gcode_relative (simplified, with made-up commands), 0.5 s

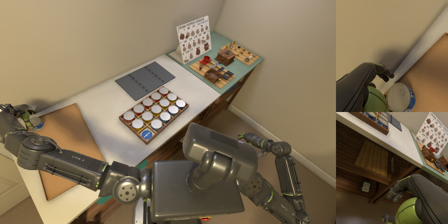R 275 -397 35, 7 5 -100, 92 38 9, 28, tips 15 25 124, 24 68 125, 6 69 125, -10 40 66, -22 39 59. L 423 766 70, 0 0 -100, -94 -35 0, 82, tips 15 2 124, 24 -95 125, 6 -96 125, -10 -40 66, -21 -39 59. Base. Camera -90 165 851, 59 -14 -80, -7 -99 12

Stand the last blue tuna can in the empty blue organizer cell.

T1 G91 G1 X0.0 Y0.0 Z0.0 A0.0 B0.0 C0.0 S28.4
T2 G91 G1 X-0.3 Y6.7 Z-2.1 A-0.3 B0.2 C1.2 S82.5
